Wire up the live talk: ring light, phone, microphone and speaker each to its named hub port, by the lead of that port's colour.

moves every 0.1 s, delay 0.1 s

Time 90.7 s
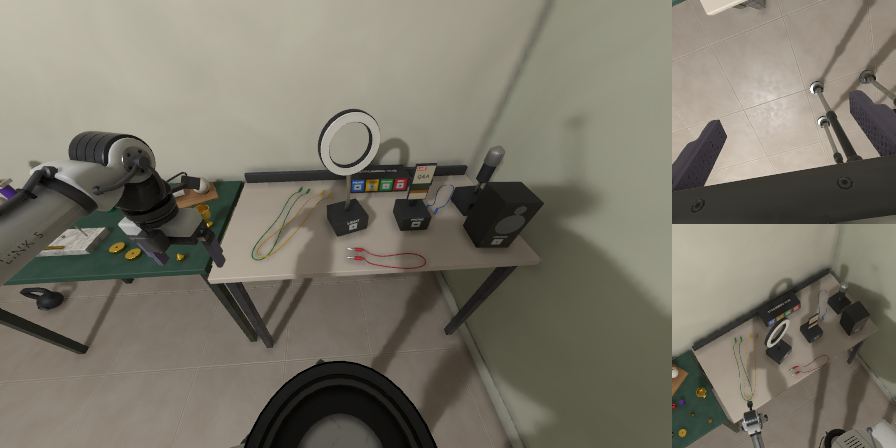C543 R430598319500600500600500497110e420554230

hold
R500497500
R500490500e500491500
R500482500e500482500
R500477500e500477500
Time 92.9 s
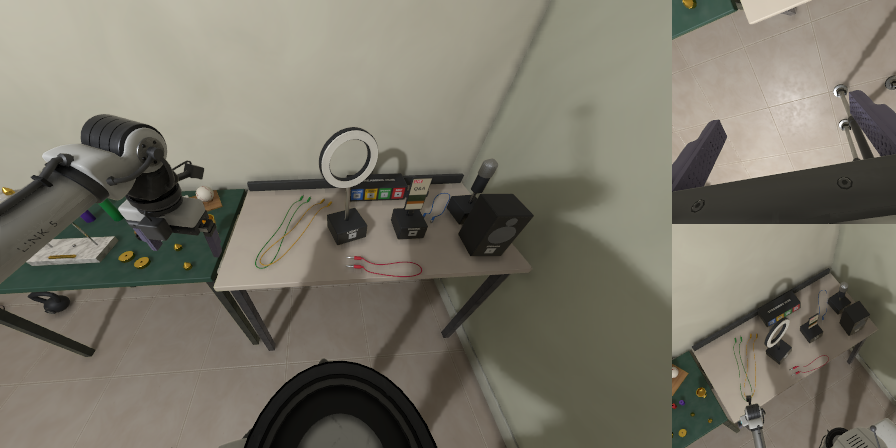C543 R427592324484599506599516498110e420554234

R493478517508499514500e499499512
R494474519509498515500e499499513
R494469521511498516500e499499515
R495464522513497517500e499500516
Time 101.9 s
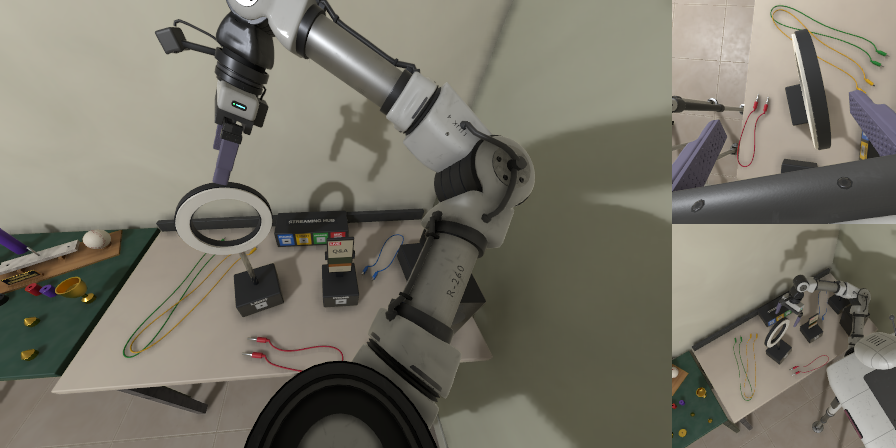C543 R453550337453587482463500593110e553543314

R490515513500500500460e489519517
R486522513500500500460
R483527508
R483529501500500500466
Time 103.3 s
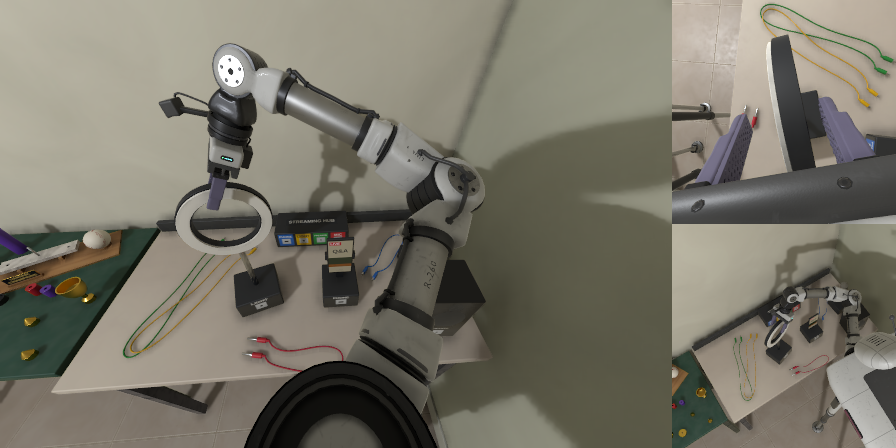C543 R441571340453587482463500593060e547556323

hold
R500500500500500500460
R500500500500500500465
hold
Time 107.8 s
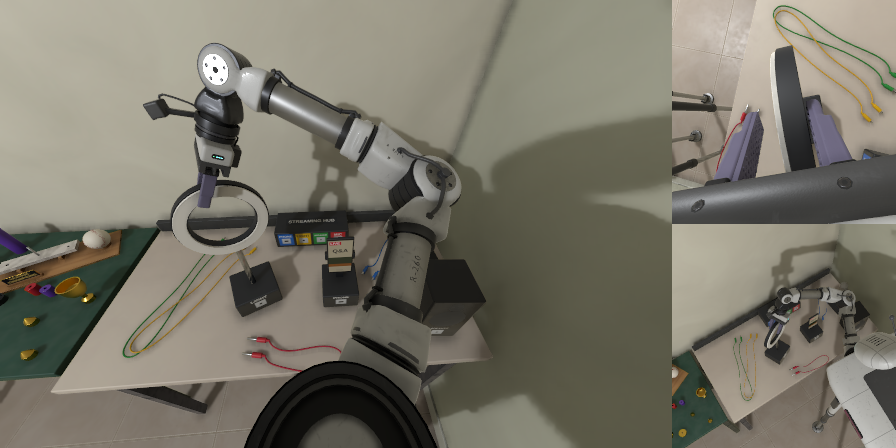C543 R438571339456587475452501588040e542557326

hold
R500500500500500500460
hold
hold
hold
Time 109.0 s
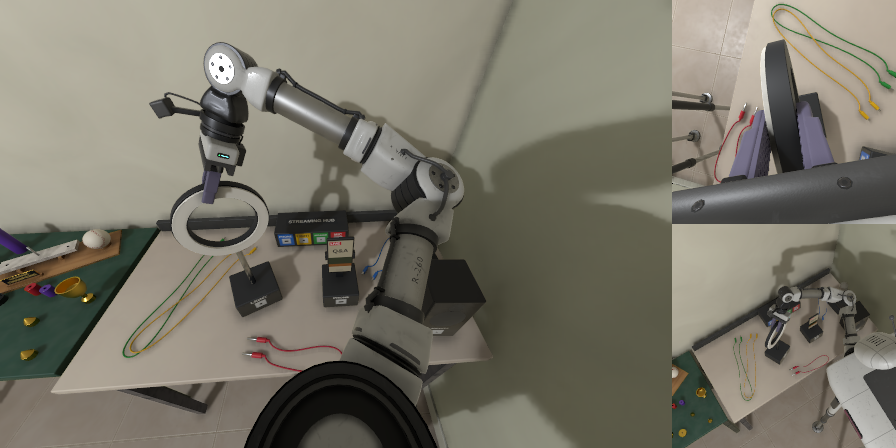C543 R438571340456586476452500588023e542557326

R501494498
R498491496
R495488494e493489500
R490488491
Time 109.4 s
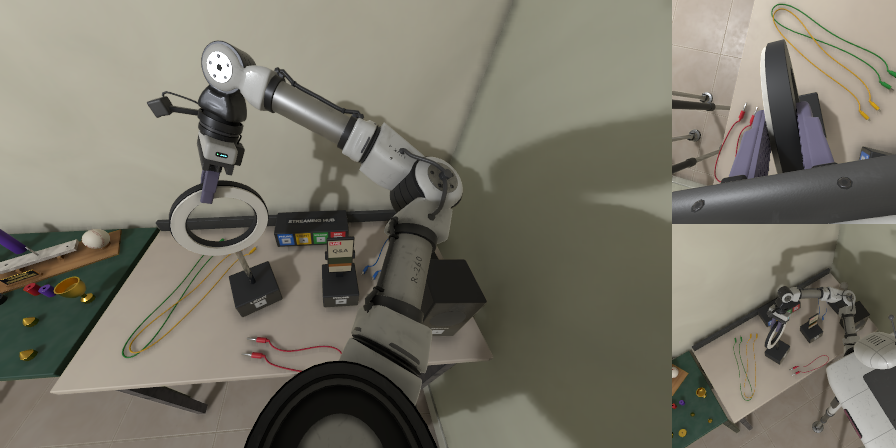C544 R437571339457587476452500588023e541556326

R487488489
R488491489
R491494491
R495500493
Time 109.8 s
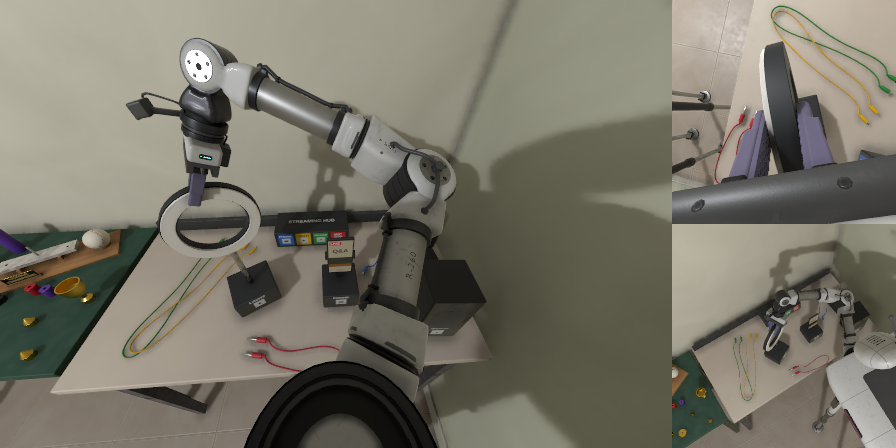C543 R432571337458588478452499588023e537554327

R497505495
R498506496
hold
hold
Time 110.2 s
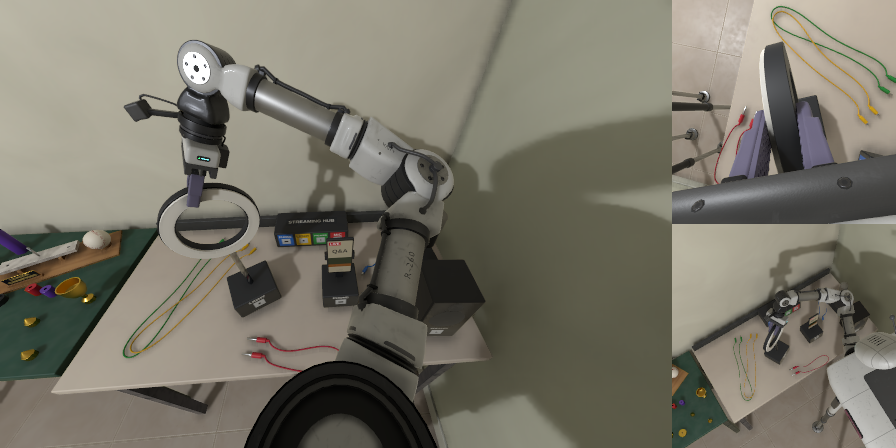C543 R432571337458588478452499588023e537555327

hold
R497500495496500502500
R497494496495500503500e501502500
R497490496495500505500
R498486495494500506500
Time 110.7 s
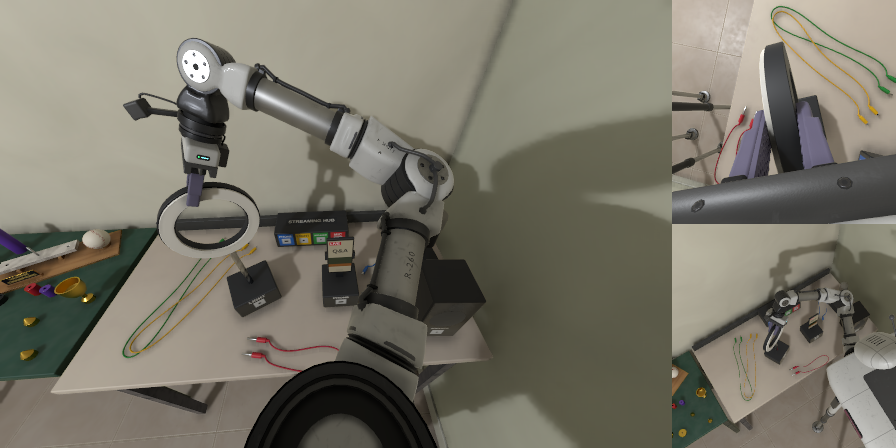C543 R432570337458588478452499588023e537554327

hold
hold
R500485497498500503500
hold
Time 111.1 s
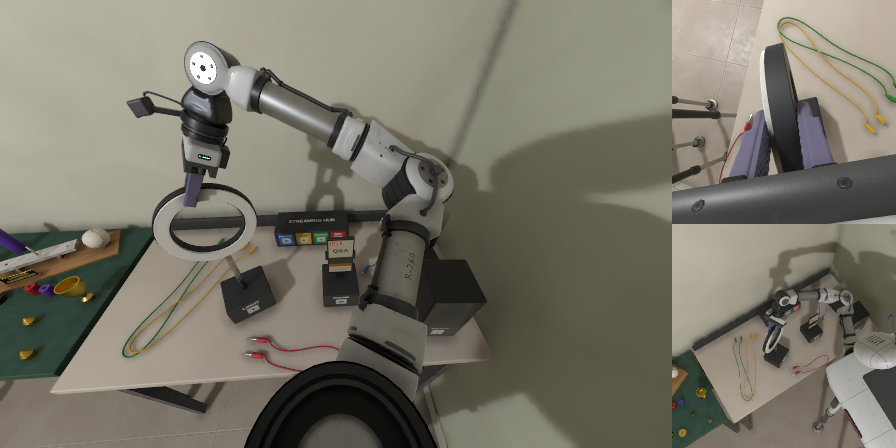C544 R431570335454584472451503587023e538557327

R503488501
R504487503
R504486504
R503487503
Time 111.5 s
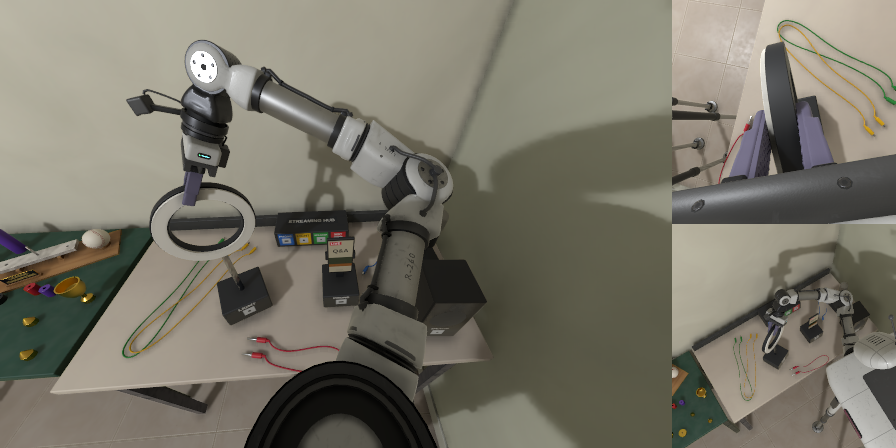C544 R432569336455585474451501587023e538555327

R503491502
R504487502
R504490501e503502499
R504495499500500500500e503501499
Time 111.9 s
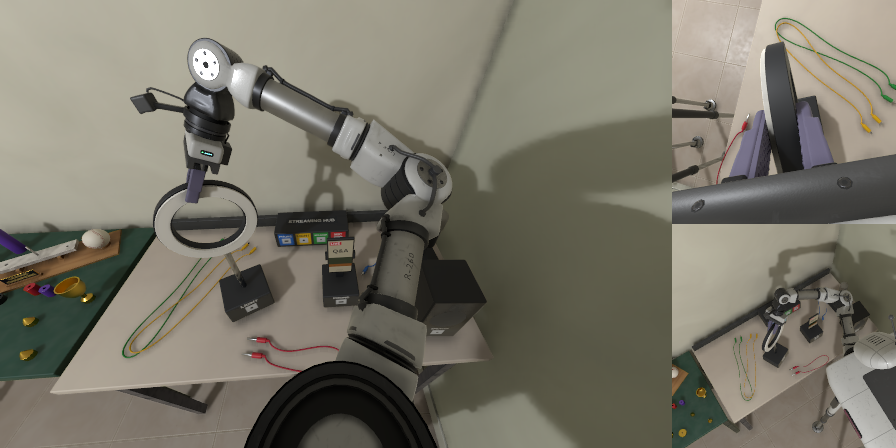C544 R432568338454584473452502587023e538557327

R503501498501500499500e503501499
Re499498500
Re500498500
R503493500499500499500e500497499
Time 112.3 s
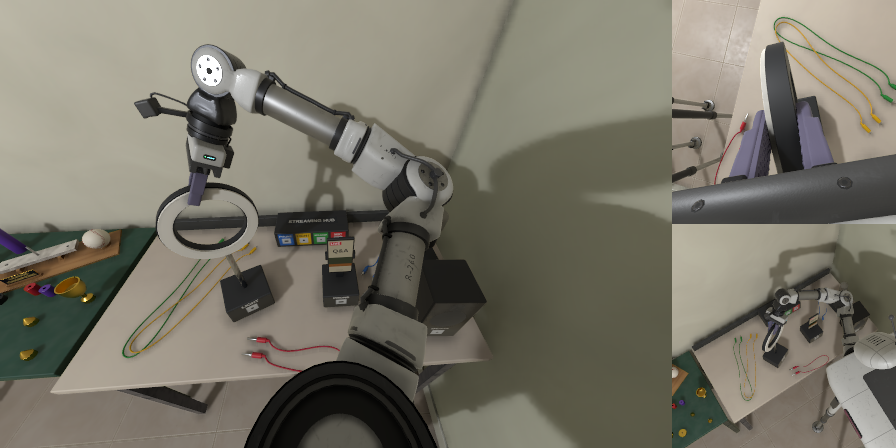C543 R432571338454585474451500587023e539558327

Re500497499
hold
hold
R502498500e502500499
R500511499500500499527e502503500
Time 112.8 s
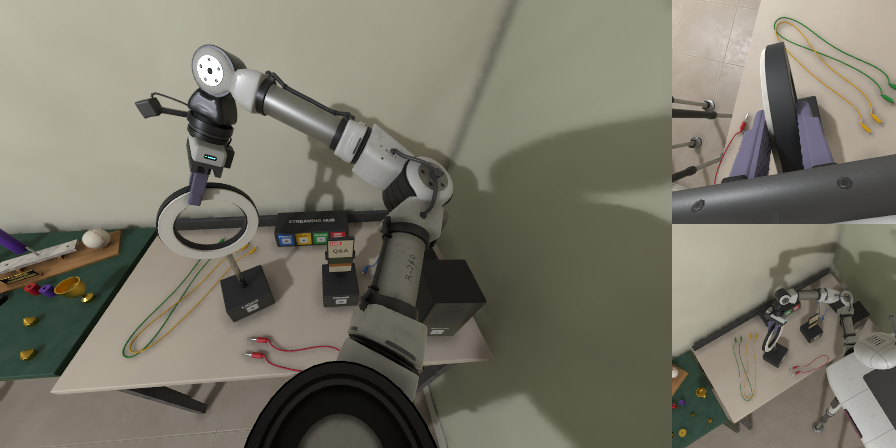C543 R432571338454585474451501587023e539558327

R501512499e502503500
hold
hold
R501503500499500500500
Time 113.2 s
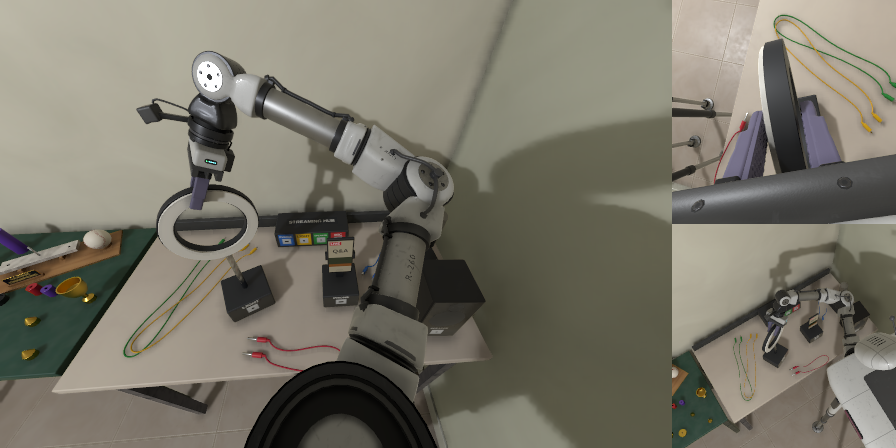C543 R432574338454585474451501587044e539558327

hold
R501498500
R508483506
R516468510e502486495
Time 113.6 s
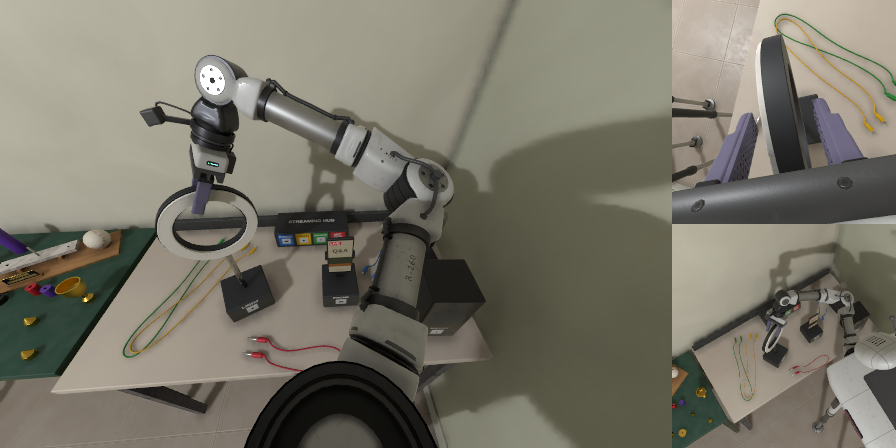C543 R433573338455585473452501587050e539558327

R518476510500499499500e503488495
R517494509500498498500
R518507510501497498500
R521511511501497498500
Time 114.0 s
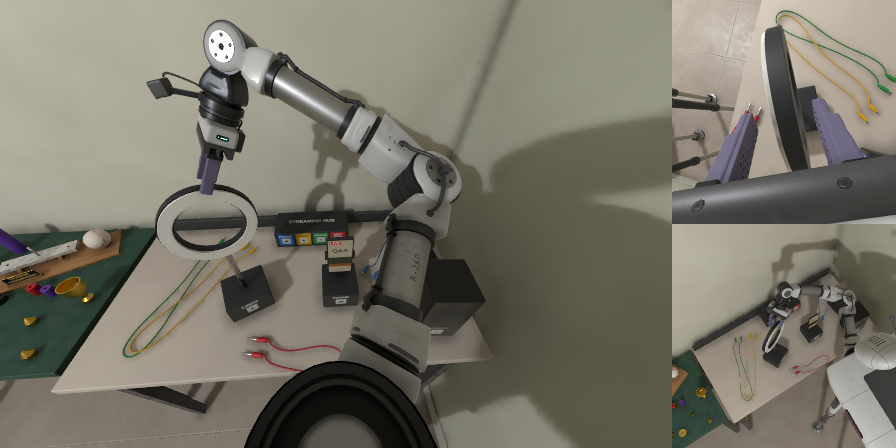C543 R440565343456586473450502586050e541556326

R523512510501497497500
R523513510502497497463e511504496
R523515510502497497500e512503495
R524516509502497497500
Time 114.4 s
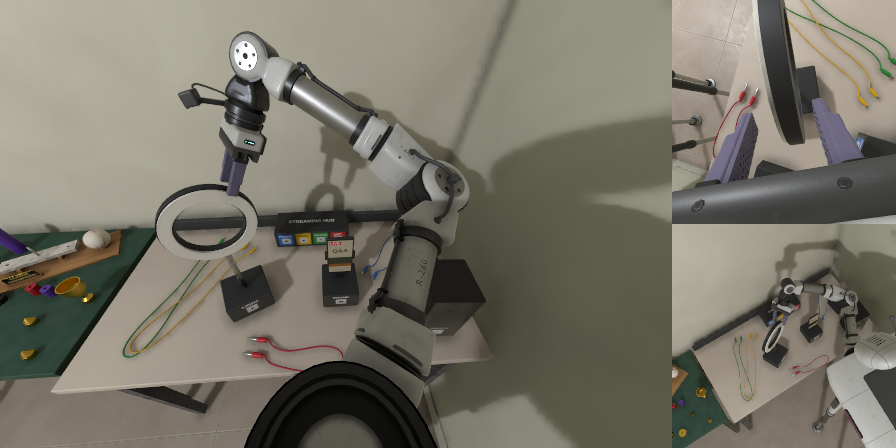C543 R449570347460588473446502584050e545558325

R527519510503497497500
R530523512503496496500
R535528513503495496500e518514492
R539533514503494496500e520514490
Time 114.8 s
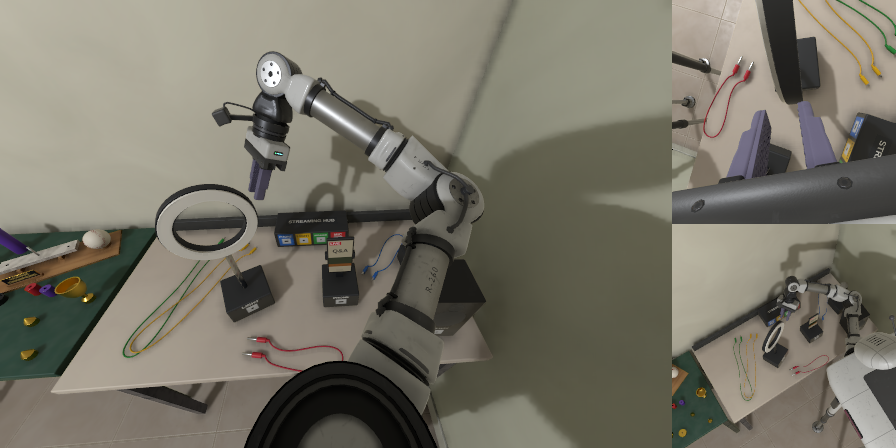C543 R462580352467591475442501581013e553564322

R540535514503494496500e523509486
R540536513503494496500e523505484
R539538512503493497500e521509485
R538539511503493497500e519517487
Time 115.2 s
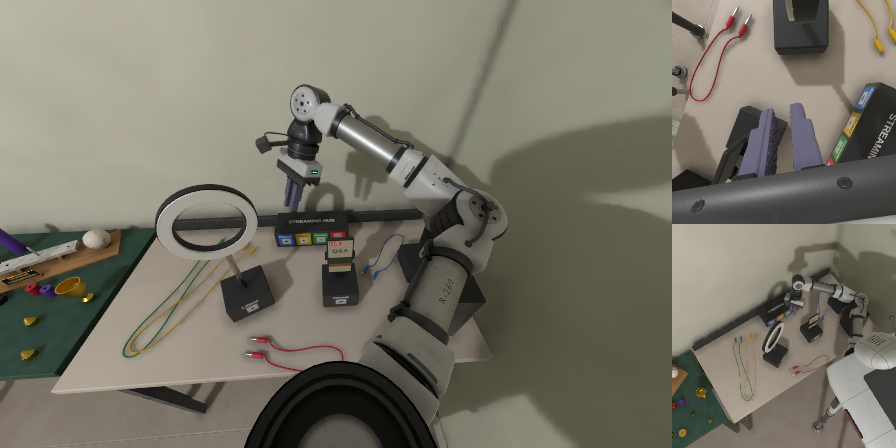C543 R479596358474593476434501575013e563569316

R537539509503493497500e517519488
R537540508503493497500e516517487
R537540507503494497500
R537540505503494496500
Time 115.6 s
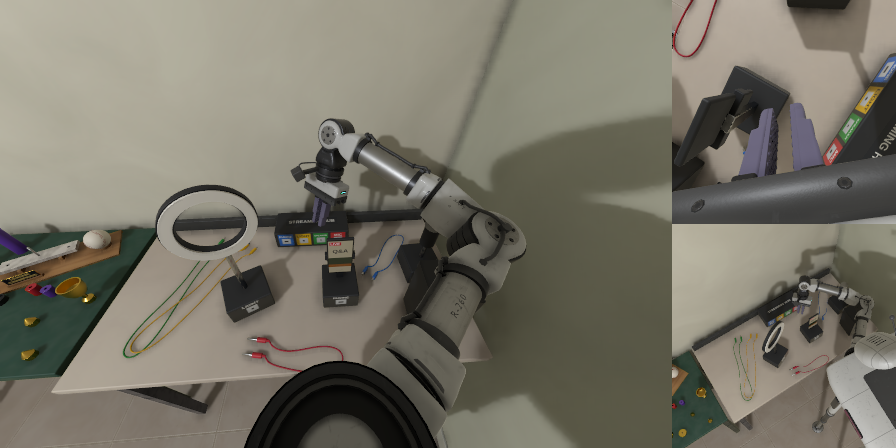C543 R495613362480595478427500568013e570577310

R538540503503494496500
R538540502504494496500
R539539500505495496500e516512480
R539539498505495495500e517510477
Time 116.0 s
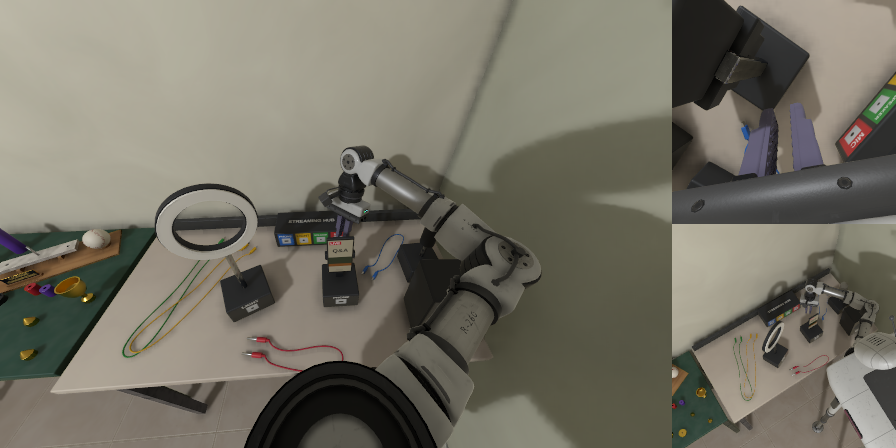C543 R512630363487597482421501561013e577585302

R538539496506495495500e516513476
R535539495507496495500e516514474
R526533494507496495500e514510476
R516524494507497496500
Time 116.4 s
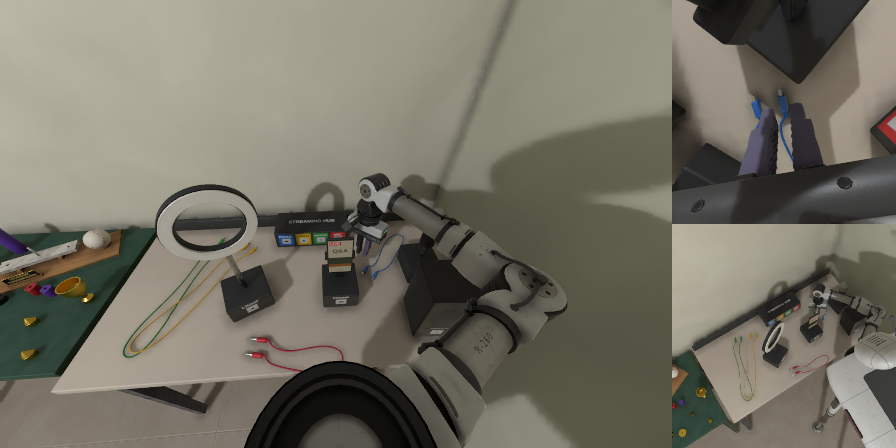C543 R526646362494599489418501557013e582589294

R507512496
R502504498502499499500
hold
hold
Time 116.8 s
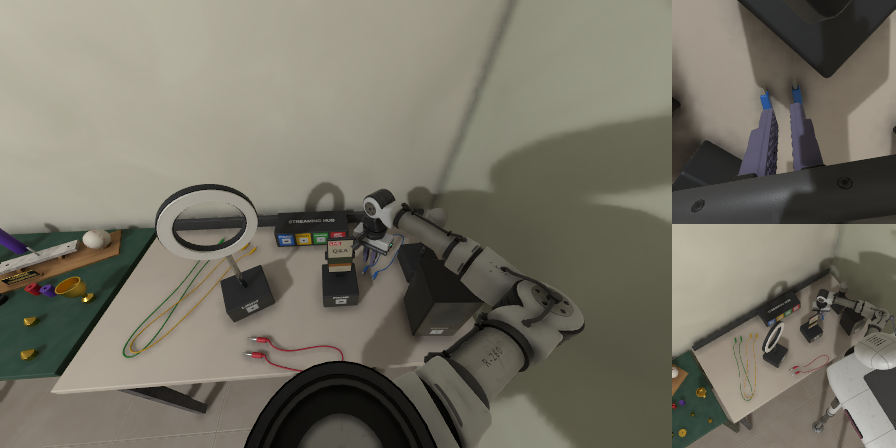C543 R530652360498600496416501554013e585591289

hold
Re500484503
Re500467505
hold
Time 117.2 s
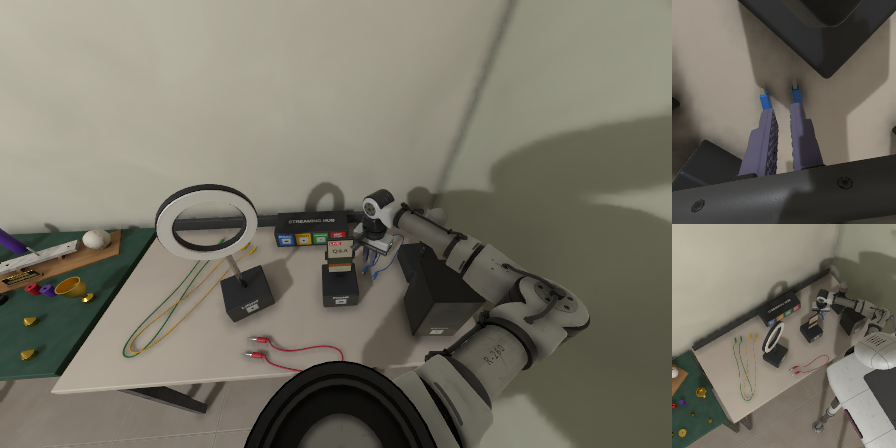C543 R530652360498600496416501554013e585589289

Re496459506
Re493450508
R502499500e490454508
R500500500e489463507
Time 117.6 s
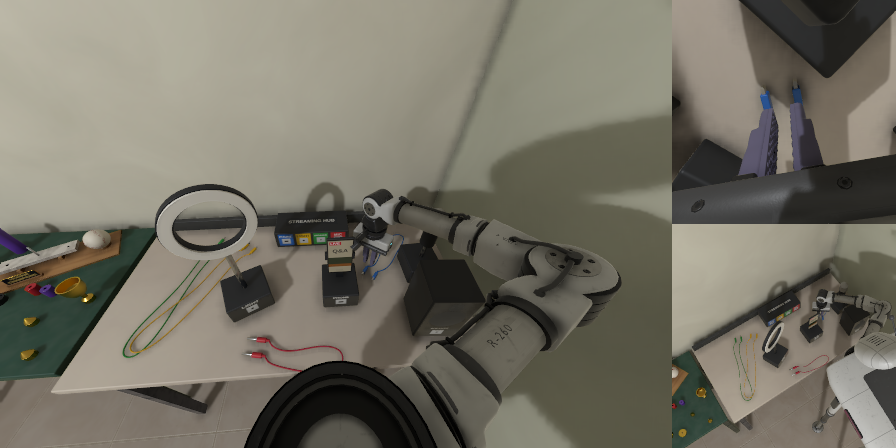C543 R530652360498600495416501554013e583572292

Re487464507
Re487469507
hold
hold
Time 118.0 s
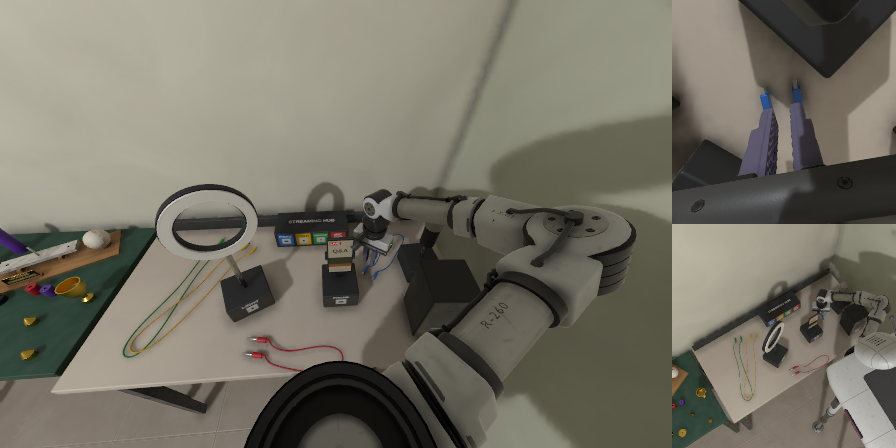C543 R530652361498600496416501554013e578556295

hold
hold
R500501500499501500505
R500506502498501501500
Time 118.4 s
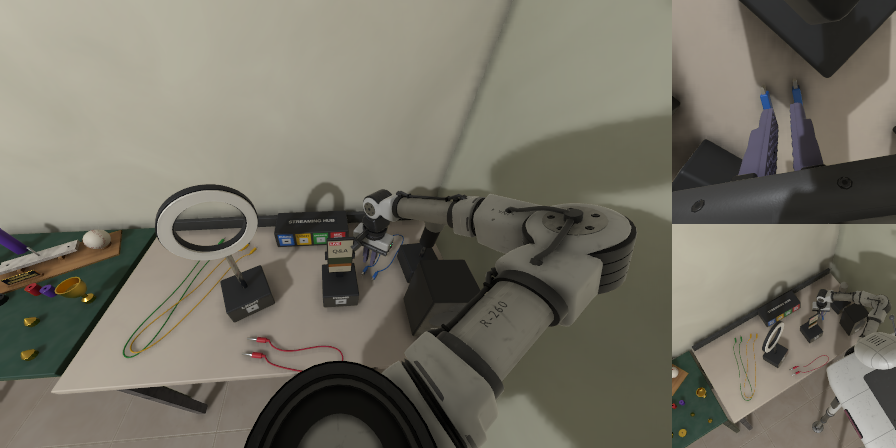C543 R530653361498600495416501554013e578556295

R499512505496501503500e497511509
R499516508494501505500
R498518509493502505500
R498516507493502505500
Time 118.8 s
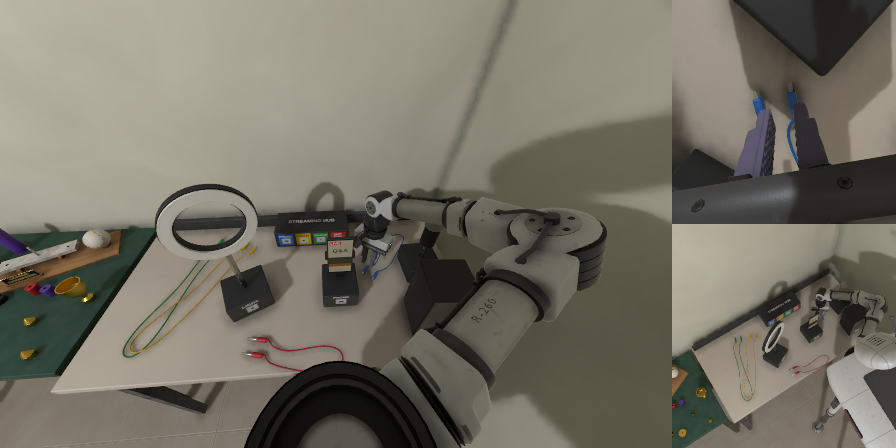C543 R530658363493599488417500556018e577560298

R499511505495501504500
R499505503
hold
hold
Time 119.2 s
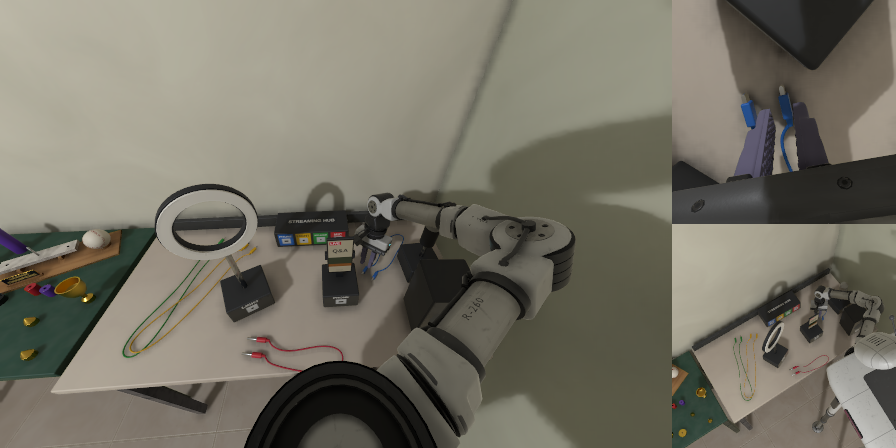C543 R529662365488598483418500557018e576567302

hold
R505503498496500494500
R509505495492500488500
R510505495490499485500e479493522
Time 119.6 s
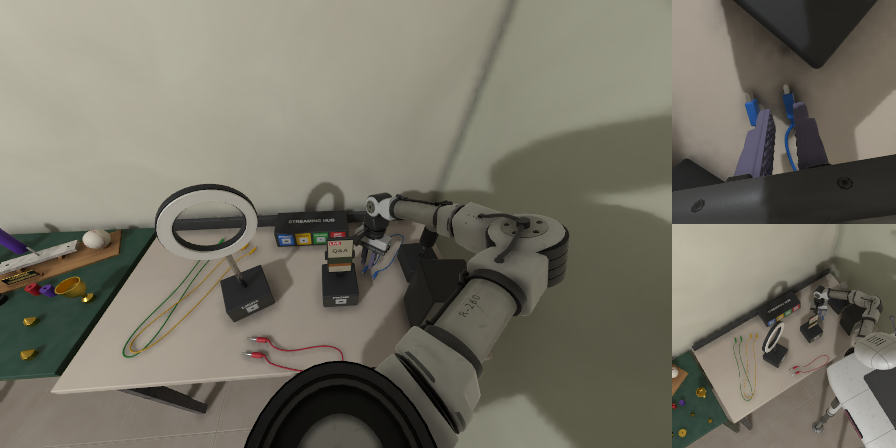C543 R530662364494598479418507557018e575567303

R509505495490499486500e479495521
R506506497494500491500e486500514
R502508499e495504506
R498506501501500501500e500504501
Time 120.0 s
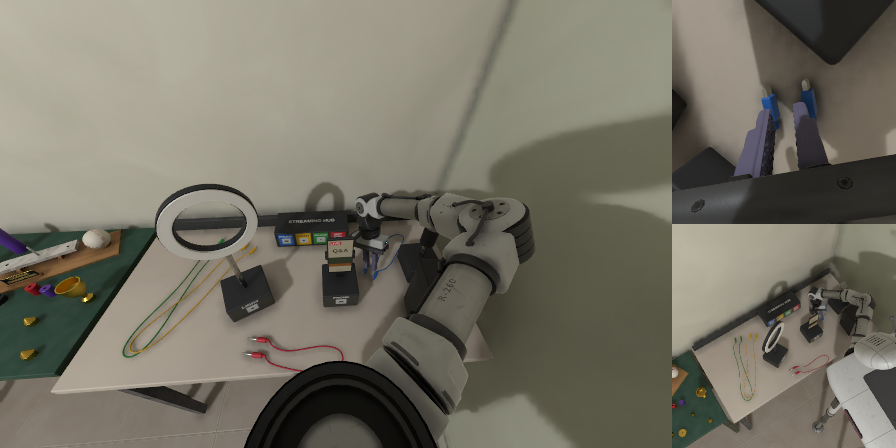C543 R534665363510594469420526555018e567566311

R494503504503500504500
R493502505506500509500
R493503505509500513500
R495506503511500515500
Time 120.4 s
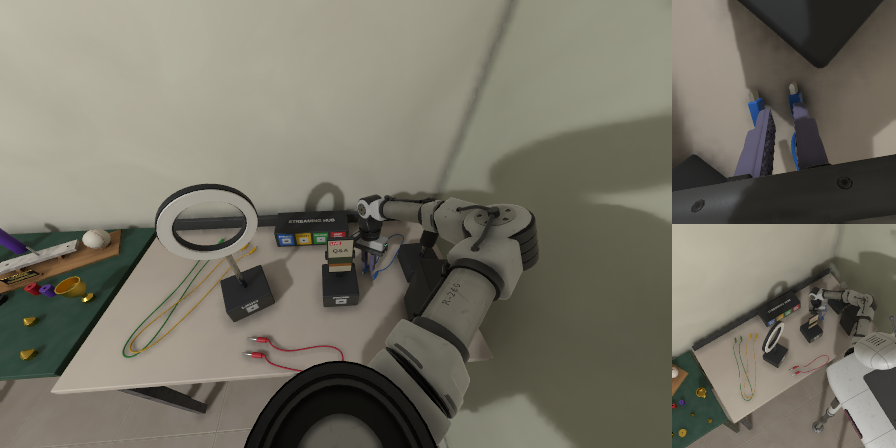C543 R531667364498597476418512556018e571569307

R496508502511500516500e523514475
R498507502510500516500e522513473
R499507501510500514500e520518474
R500506500506500509500e513513482
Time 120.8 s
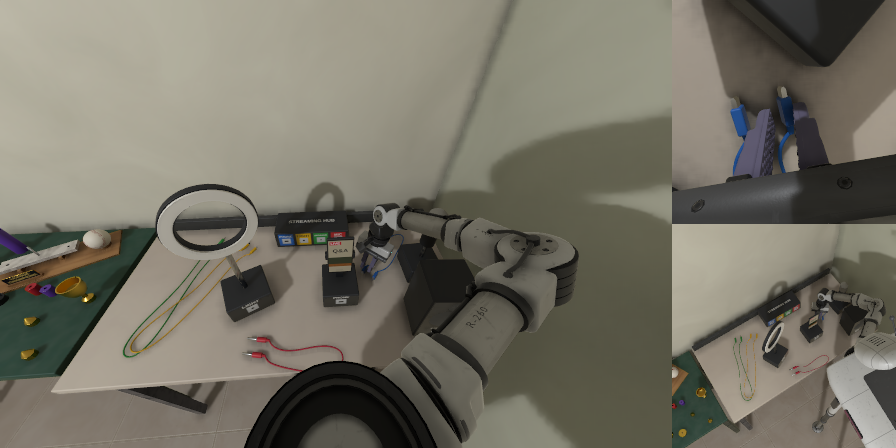C543 R530668366478597490418487556018e579573299

hold
hold
hold
hold
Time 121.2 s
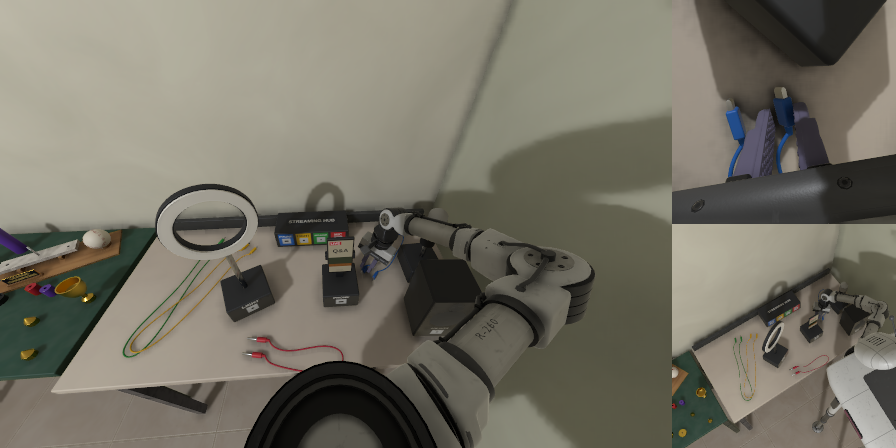C543 R529669366472596494419480555019e582576294

R501501498502500503500
R501499499504500506500
R500499502503501505500
R500500504501502502500
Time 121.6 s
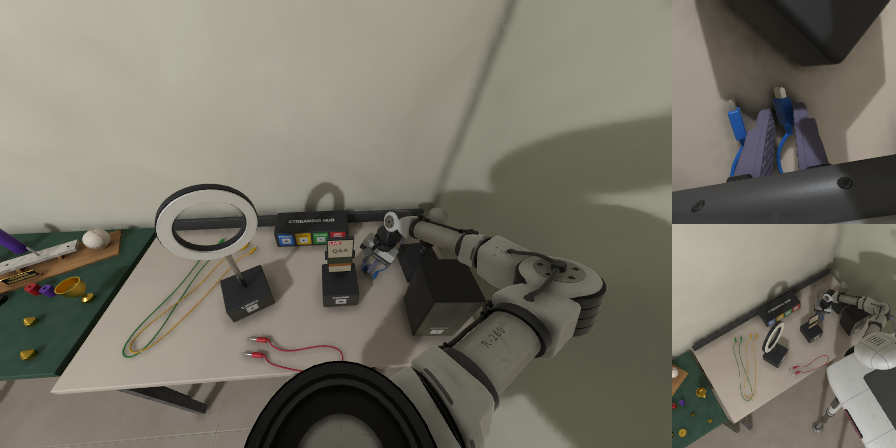C543 R530668365467594498420473554018e584577291

R500501504500502500500
R500501503499502499500
R500500502495501494500
R500501501491500488497
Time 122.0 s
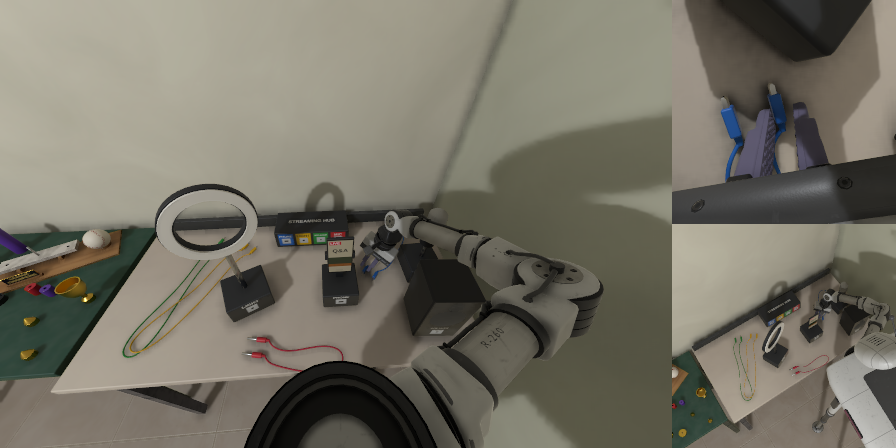C543 R529668367469595496421477557018e583577293

R499502501489500485500e477481532
R500502501490500485500
R500501500494500490497
R500502500
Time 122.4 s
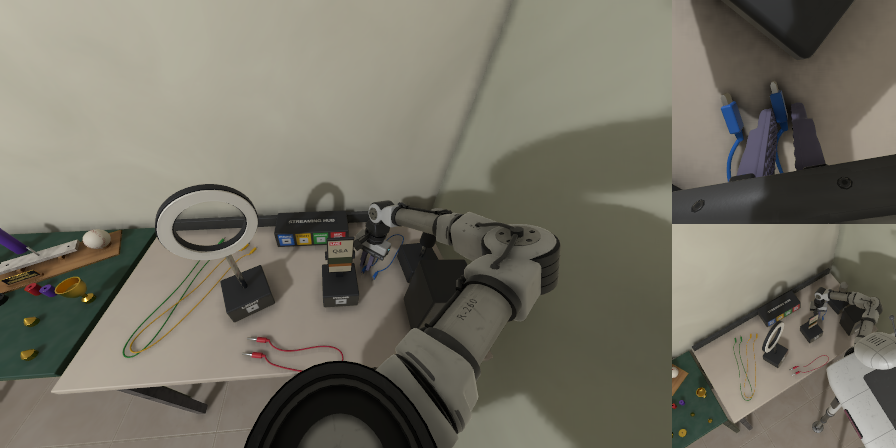C543 R529669367487598484419499559012e576572303

R501503500499500500497
R500504500
R500506499500500500500
R500508499
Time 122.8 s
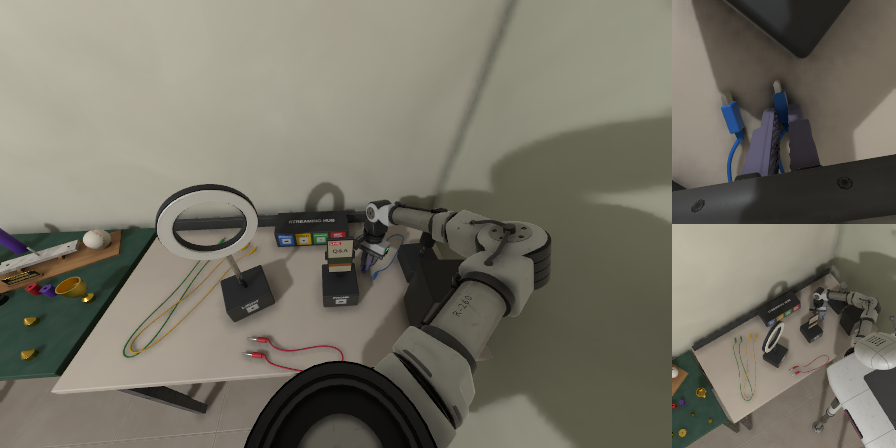C543 R529670368488598483419500559010e574573305

hold
R500506500
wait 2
R499502500500500500514
R499500500
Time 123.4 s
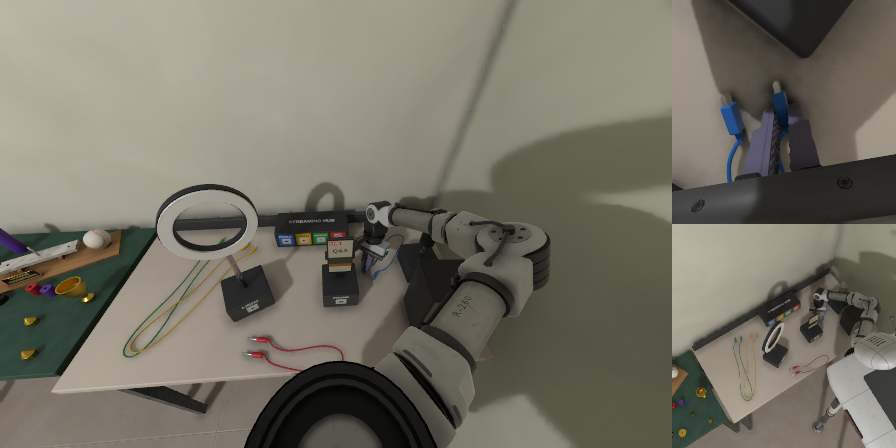C543 R530671367488598483419501559010e574573305

R499499500
hold
hold
hold
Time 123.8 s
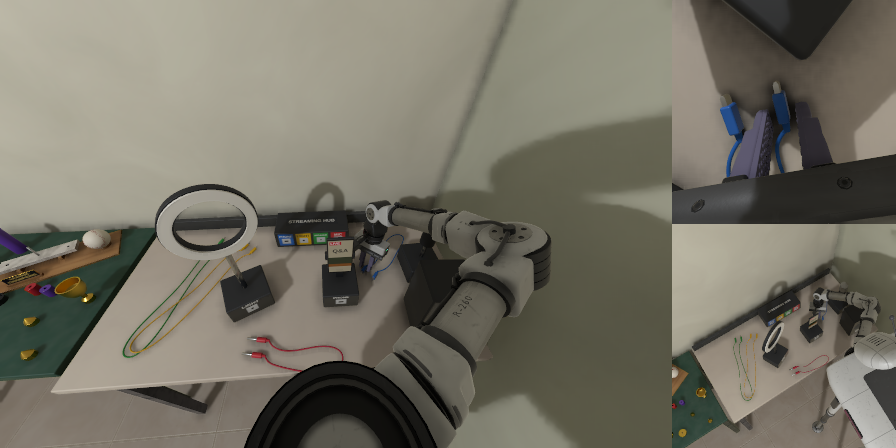C543 R529670367488598483419501559024e574573305

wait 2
R500494500
R500489500
R500486500
R500486500e500489498
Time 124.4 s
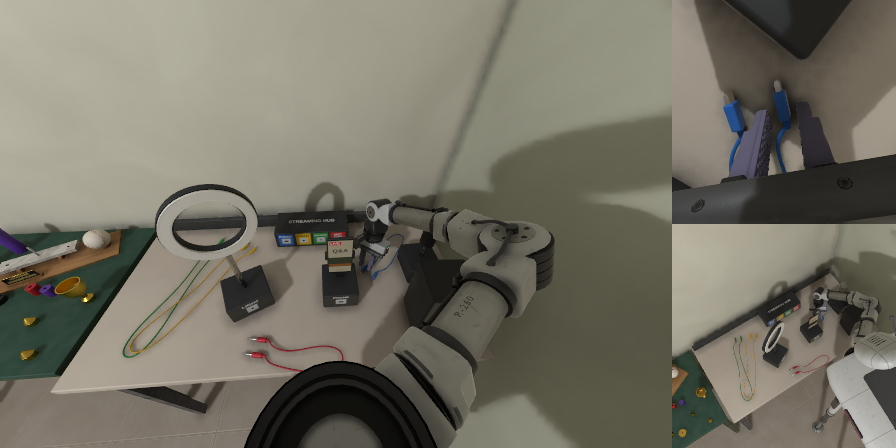C543 R529667367488598483419501559024e575571304

R502487502
R503489504501500501500
R502493503
R501497501500500500500
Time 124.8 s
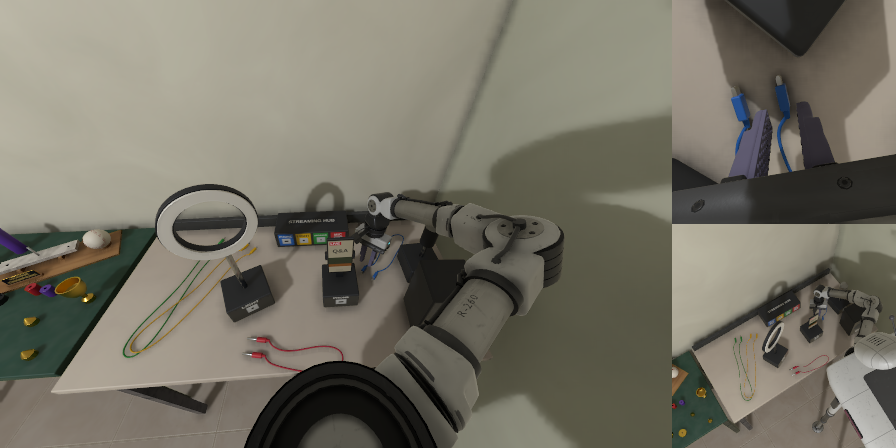C543 R530662368487598484419499559024e575568303

hold
hold
R500501500500500500497
R500501500500500500496
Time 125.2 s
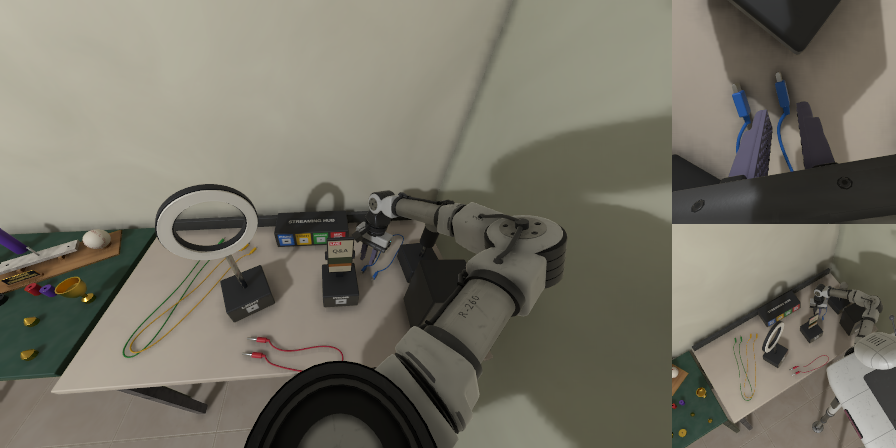C543 R530662368488598484419500559024e575568303

R500500500
hold
hold
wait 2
R500500500500500500497
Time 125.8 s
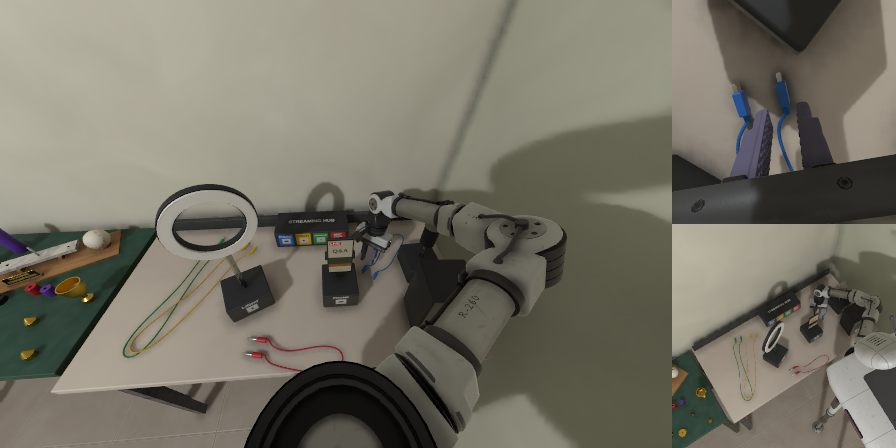C543 R530662368488598484419500559020e575568303

hold
R500500500500500500497
hold
hold
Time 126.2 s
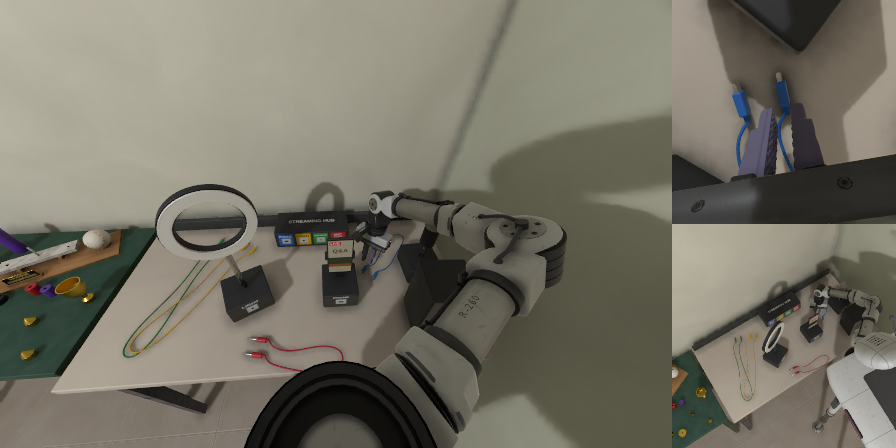C543 R530662368488598484419500559014e575568303

R500500500500500500505
hold
hold
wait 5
R495503501504500506500
